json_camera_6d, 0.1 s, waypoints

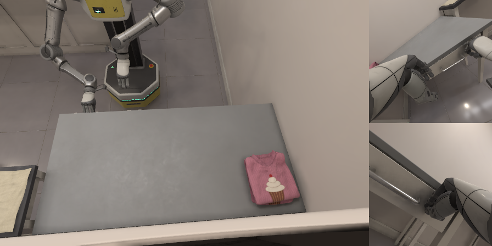R -573 -43 1256, 3 94 33, 7 33 -94, 0, tips 17 42 133, 24 53 135, 6 48 132, -12 54 131. L -363 -243 1206, -8 46 88, -7 -89 46, 43, tips 14 -21 134, 25 -81 135, 6 -80 135, -11 -81 131. Base. Camera 1844, 3 -45 -89
{"right": {"position": [-0.573, -0.043, 1.256], "rotation": [0.997, -0.054, 0.057, 0.072, 0.327, -0.942], "gripper": 0.000, "thumb": [0.017, 0.042, 0.133], "index": [0.024, 0.053, 0.135], "middle": [0.006, 0.048, 0.132], "ring": [-0.012, 0.054, 0.131]}, "left": {"position": [-0.363, -0.243, 1.206], "rotation": [-0.994, 0.026, -0.103, -0.071, -0.885, 0.460], "gripper": 0.043, "thumb": [0.014, -0.021, 0.134], "index": [0.025, -0.081, 0.135], "middle": [0.006, -0.080, 0.135], "ring": [-0.011, -0.081, 0.131]}, "base": [0.000, 0.000, 0.000]}

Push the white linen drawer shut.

{"right": {"position": [-0.576, -0.035, 1.253], "rotation": [0.997, -0.055, 0.055, 0.070, 0.341, -0.938], "gripper": 0.000, "thumb": [0.018, 0.047, 0.132], "index": [0.025, 0.053, 0.135], "middle": [0.006, 0.055, 0.135], "ring": [-0.012, 0.055, 0.131]}, "left": {"position": [-0.363, -0.243, 1.206], "rotation": [-0.995, 0.028, -0.099, -0.071, -0.885, 0.460], "gripper": 0.044, "thumb": [0.013, -0.021, 0.134], "index": [0.025, -0.081, 0.135], "middle": [0.006, -0.079, 0.135], "ring": [-0.011, -0.082, 0.131]}, "base": [-0.001, 0.000, 0.000]}
